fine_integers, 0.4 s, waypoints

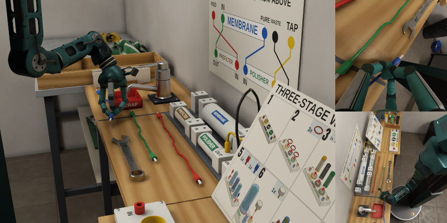R 292 -14 42, -26 -52 -82, -96 5 27, 5, tips 0 -5 149, -13 -8 128, -10 6 151. Base. Camera -184 -1300 538, 44 83 -34, 88 -48 -3
29219,-1436,4235,18237,-17783,2481,451,0,-497,14855,-1304,-753,12802,-1009,582,15087,0,0,0

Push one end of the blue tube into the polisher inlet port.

29654,-4423,7104,15578,-20248,3817,228,0,550,14030,-1200,-673,12843,683,-413,14194,1,0,-5
